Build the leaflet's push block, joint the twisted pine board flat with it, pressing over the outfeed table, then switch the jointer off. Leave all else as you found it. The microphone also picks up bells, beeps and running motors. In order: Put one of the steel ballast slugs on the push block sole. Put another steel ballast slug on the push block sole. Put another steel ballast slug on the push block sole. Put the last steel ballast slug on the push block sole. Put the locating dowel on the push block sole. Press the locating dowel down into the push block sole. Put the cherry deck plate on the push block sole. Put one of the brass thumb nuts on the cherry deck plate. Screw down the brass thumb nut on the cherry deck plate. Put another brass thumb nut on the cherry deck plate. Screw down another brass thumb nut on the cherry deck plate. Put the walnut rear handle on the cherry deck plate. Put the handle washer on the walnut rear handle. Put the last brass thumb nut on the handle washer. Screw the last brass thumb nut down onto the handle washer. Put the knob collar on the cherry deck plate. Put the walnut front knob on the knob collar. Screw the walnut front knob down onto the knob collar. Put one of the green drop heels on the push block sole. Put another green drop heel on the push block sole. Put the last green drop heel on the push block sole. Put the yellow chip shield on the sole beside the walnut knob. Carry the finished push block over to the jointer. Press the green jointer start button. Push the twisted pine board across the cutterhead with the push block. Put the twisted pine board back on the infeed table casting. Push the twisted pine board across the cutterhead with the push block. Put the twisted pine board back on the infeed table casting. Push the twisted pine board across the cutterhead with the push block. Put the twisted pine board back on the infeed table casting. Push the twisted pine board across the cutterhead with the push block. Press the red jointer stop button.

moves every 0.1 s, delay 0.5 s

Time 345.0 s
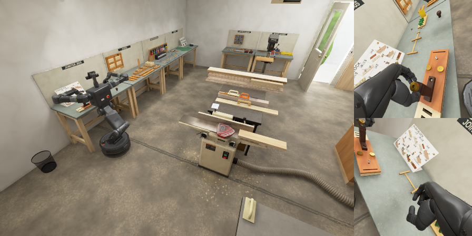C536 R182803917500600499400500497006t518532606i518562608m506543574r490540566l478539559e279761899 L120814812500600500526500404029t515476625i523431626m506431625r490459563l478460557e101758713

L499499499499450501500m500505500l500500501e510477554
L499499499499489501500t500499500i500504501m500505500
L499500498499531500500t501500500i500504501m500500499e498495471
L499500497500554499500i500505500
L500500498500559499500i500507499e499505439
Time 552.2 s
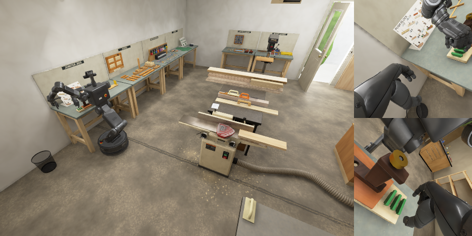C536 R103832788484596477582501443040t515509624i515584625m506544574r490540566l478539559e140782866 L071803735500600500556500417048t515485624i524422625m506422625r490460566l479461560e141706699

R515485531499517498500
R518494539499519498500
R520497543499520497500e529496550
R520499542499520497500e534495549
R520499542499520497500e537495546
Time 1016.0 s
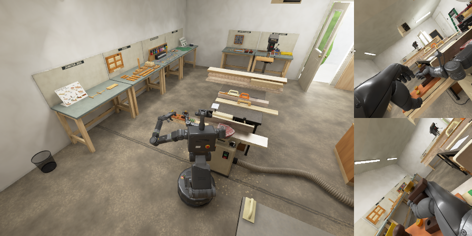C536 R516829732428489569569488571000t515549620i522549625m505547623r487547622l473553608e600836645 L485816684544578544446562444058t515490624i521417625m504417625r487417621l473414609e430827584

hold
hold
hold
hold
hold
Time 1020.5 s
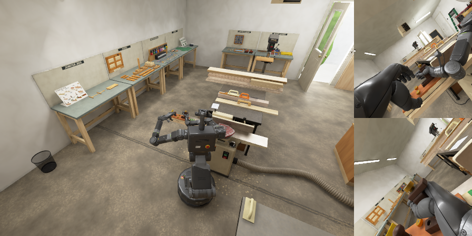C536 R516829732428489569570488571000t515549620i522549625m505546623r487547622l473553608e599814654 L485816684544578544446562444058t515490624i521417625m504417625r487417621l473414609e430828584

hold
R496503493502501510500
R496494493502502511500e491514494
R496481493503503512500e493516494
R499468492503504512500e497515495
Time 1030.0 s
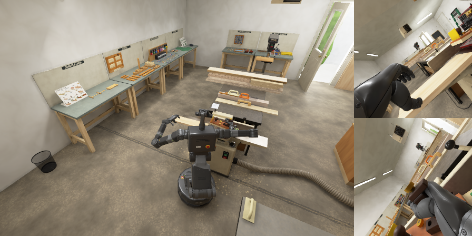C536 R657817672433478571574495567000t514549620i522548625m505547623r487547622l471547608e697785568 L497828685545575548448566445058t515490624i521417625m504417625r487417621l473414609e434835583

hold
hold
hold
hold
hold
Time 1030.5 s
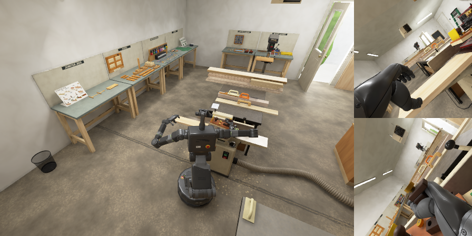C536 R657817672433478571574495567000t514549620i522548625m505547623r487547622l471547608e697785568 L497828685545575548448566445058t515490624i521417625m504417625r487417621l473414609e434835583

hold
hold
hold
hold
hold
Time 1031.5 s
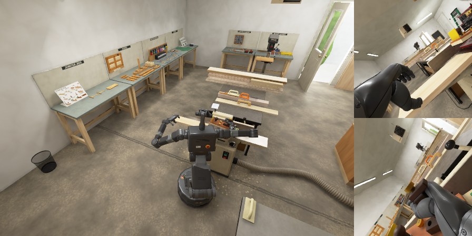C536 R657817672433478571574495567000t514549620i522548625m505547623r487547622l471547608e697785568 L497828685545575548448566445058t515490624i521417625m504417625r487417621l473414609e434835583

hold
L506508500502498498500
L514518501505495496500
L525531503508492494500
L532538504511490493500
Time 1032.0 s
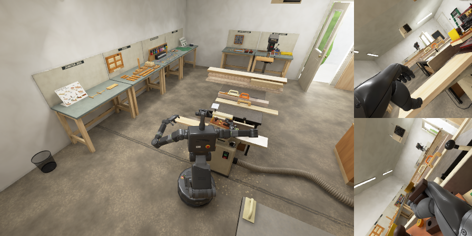C536 R657817672433478571574495567000t514549620i522548625m505547623r487547622l471547608e697785568 L497828685545575548448566445058t515490624i521417625m504417625r487417621l473414609e434835583

L537543504513490492500
L538543504513490491500
L538543505513489491500
L537542507512489492500
L531535511509491494500
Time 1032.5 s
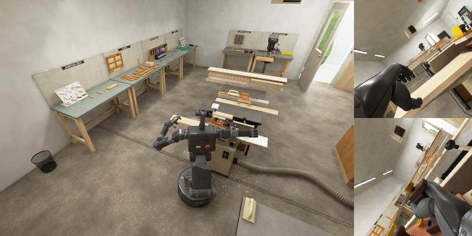C536 R657817672433478571574495567000t514549620i522548625m505547623r487547622l471547608e697785568 L504836687545569557457573447058t515490624i521417625m504417625r487417621l473414609e439842581

L525526517506494496500t500497500i500503500m500502500r500503500l500502500
L518514523t500494500m500501500l500503500
L514508527501499499500t501484499i500508500m500504500r500502500
L511503527t500497500i500502500m500501500
Rt509538472 L510501525t500503500i500499500m500501500
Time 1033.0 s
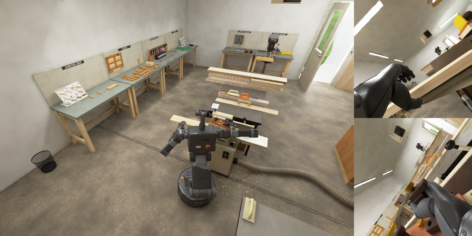C536 R657817672433478571574495567000t514549620i522548625m505547623r487547622l471547608e697785568 L524857690541548578477588458058t515490624i521417625m504417625r487417621l473414609e459861575

R498496499 L508499519
L505498513t500504501
L502498506
hold
hold
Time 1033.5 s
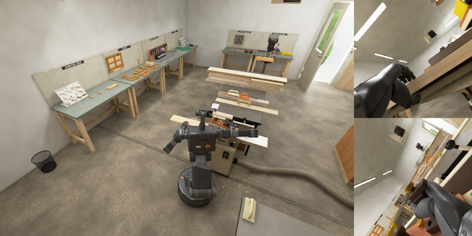C536 R657817673433478571574495567000t514549620i522548625m505546623r487547622l471547608e697785568 L533863703539544581481590461044t515480624i521423625m504420625r488419621l473417609e466864588

Lt500497500i500503500m500502500r500503500l500502500
Lt500495500i500505500m500505500r500505500l500504500
Lt500495500i500505500r500505500l500504500
Lt500495500i500505500m500505500r500505500l500504500
Lt500496500i500505500m500504500r500505500l500505500
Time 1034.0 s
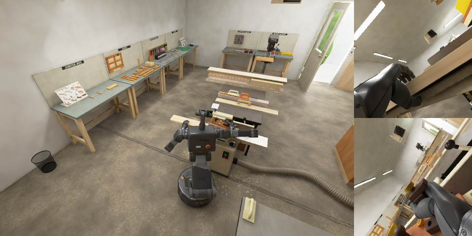C536 R657817672433478571574495567000t514549620i522548625m505546623r487547622l471547608e697785568 L535863708539544581481590460052t515486625i521420625m504419625r488419621l473417609e470865594

Lt500495500i500505500m500504501r500505500
Lt500495500i499500500m500505501r500505500l500504500
Lt500495500i500499500m500499500r500505500l500505500
Lt500490498i500507499m500503499r500505500l500506500
Rl501500500 Lt503469489i500519495m500510496r500504499
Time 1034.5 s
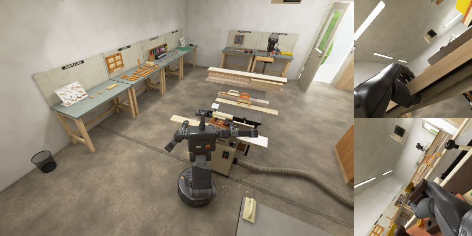C536 R657817672433478571574495567000t514549620i522548625m505546623r487547622l471547608e697785568 L535863708539544581481590460040t515481625i521426626m504425625r488425621l473422609e470865593

Ri496473484 Lt506453476i499529490m501517494r501508498
Lt507451472i499532488m501518493r501510497
Rl503499500 Lt506453473m501519493
Ri496472483
L500501500
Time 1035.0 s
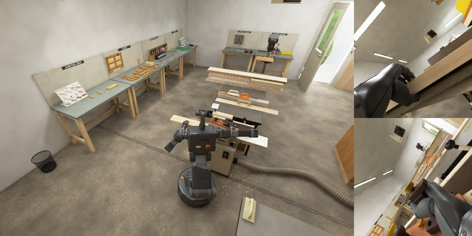C536 R657817672433478571574495567000t514549620i522548625m505546623r487547622l471547608e697785568 L535863707539544581481590461033t515475624i521428626m504427626r487430622l473430609e470865593

L501498502495500502500t504455474i493532487
L502492502493501503500
L503486503491501505500e571528482
L500485502489501506500e587526486
L498486502486500507500e579515498
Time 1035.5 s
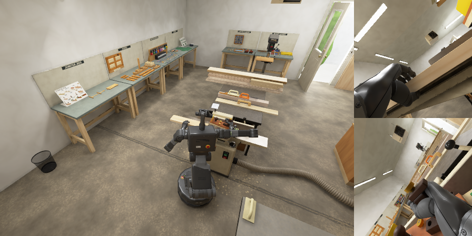C536 R657817672433478571574495567000t514549620i522549625m505546623r487547622l471546608e697785568 L535862707539541582482591463027t517471623i527429625m505428625r488430622l473432609e468864594

L498482504484500508500e549501517
L500478507481500509500t505454474i490532487m500516494r501510497e524493532
L501475510480500509500e509488542
L503475512481500509500e499484548
L505477514482500509500e489478552
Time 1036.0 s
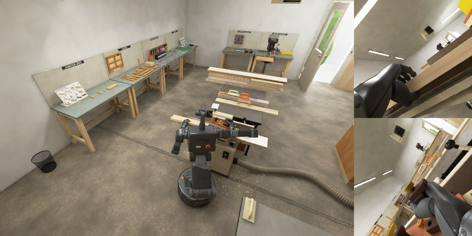C536 R657817673433478571574495567000t514549620i522549625m505546623r487547622l471546608e697785568 L537858708538553576477585453026t517471623i530430625m505430625r488431622l473432609e490872589

L507478515481500509500e483472555
L507481516482500509500t506453473i492531486e484466554
L507483517482500509500e487462552
L508486518482500509500e488457549
L508489520482500508500t508453472i499527489e491453547
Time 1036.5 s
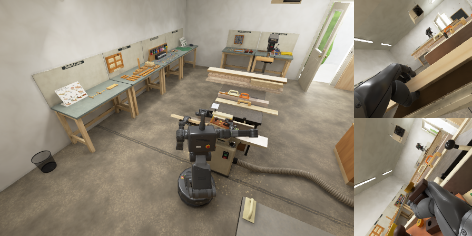C536 R657817673433478571574495567000t514549620i522549625m505546623r487547622l471546608e697785568 L538849713528578556466563430025t517471623i528431625m505431625r488432621l473432609e502869603

L508492521482500508500e497451542
L508494520483499508500e504451538
L508493519484499508500e510451533
L507489516486499506500e515455526
L504479511491499504500t507454473m500513495
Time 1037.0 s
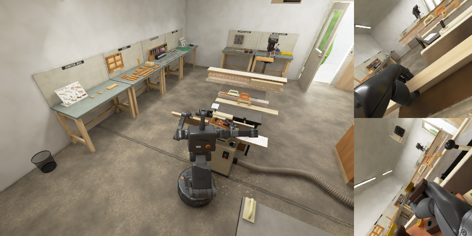C536 R657817672433478571574495567000t514549620i522549625m505546623r487547622l471546608e697785568 L542842721514595529458533415024t516471623i519432624m505432624r488433621l473432609e495852629

L502466505496499502500
L498455499
L494451495502500499500t503456474i501529488r500507498
L485457493t500457475i501531488
L478462492502501499500t497458475i499533487e482483503
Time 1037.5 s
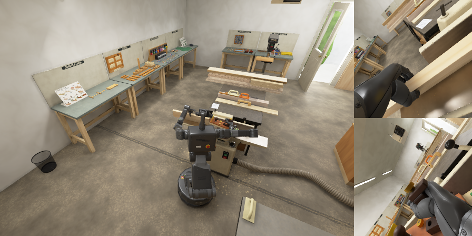C536 R657817673433478571574495567000t514549620i522549625m505546623r487547622l471546608e697785568 L546839730501600501456502410024t517470623i520432625m505432624r488433621l473432609e497828647

L472465491503501499500t494457475i494533486r500504499e471483501
L468467489503501498500e466482499
L468467488502501498500e471484497
L469467488502501498500t500455474i496530487r501510497
L470468488502501499500
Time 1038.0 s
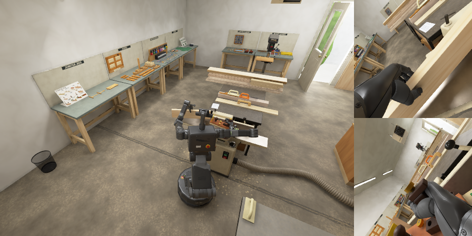C536 R657817672433478571574495567000t514549620i522549625m505546623r487547622l471546608e697785568 L542821729500600500457500410021t526469623i526430625m505434624r488438620l473432609e499816652

L469467489502500499500
L469468489502500499500
L472471490502500499500t499456474i501529488
L478477491502501499500
L486483493
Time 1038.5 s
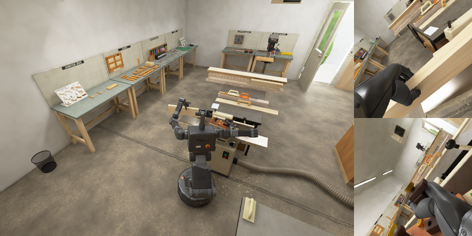C536 R657817673433478571574495567000t514549620i522549625m505546623r487547622l471546608e697785568 L528807725502600504455505411022t519470623i521432625m504433624r488435621l473432609e484810651

L493490496t498456474i498530487r501508497
hold
hold
hold
Lt503454474l500503500
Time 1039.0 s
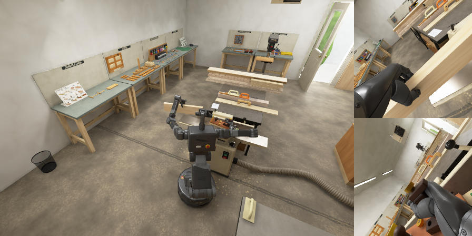C536 R657817673433478571574495567000t514549620i522549625m505546623r487547622l471546608e697785568 L515795722504600508455509411023t519470623i522432625m504433624r488435621l473432609e476805650

hold
hold
hold
hold
Lm500511496l501501499
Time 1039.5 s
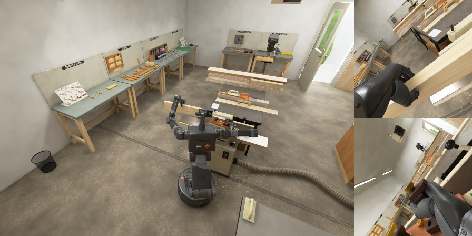C536 R657817673433478571574495567000t514549620i522549625m505546623r487547622l471546608e697785568 L514794722504600508454508412023t515471623i524433625m505433624r488433621l473431609e475804649

hold
hold
hold
hold
hold
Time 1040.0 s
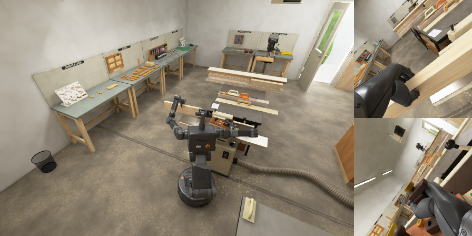C536 R657817673433478571574495567000t514549620i522549625m505546623r487547622l471546608e697785568 L514794722504600508454508411023t515471623i524433625m505433624r488433621l473433609e475804649

hold
hold
hold
Lt504454474m501511496l501502500
hold
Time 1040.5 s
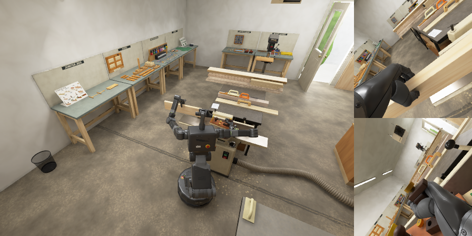C536 R657817673433478571574495567000t514549620i522549625m505546623r487547622l471546608e697785568 L514794722504600508454508411023t515471623i524433625m504433624r488433621l473432609e475804649

hold
hold
hold
hold
hold
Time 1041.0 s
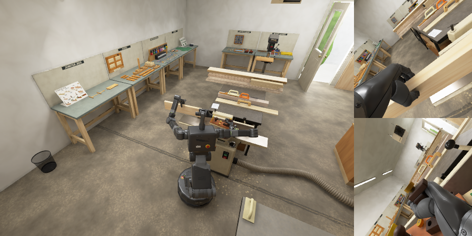C536 R657817673433478571574495567000t514549620i522549625m505546623r487547622l471546608e697785568 L514794722504600508454508411023t515471623i524433625m505433624r488433621l474432609e475804649

hold
hold
Rt508537473 Lt505454474r501511496l501502500
hold
hold
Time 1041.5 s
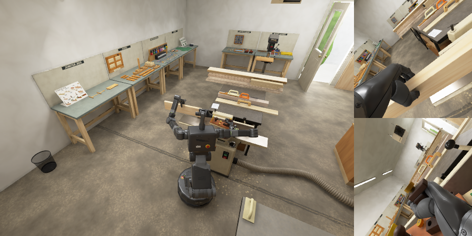C536 R657817673433478571574495567000t514549620i522549625m505546623r487547622l471546608e697785568 L514794722504600508454508411023t515471623i524433625m505433624r488433621l474432609e475804649

hold
hold
hold
hold
hold
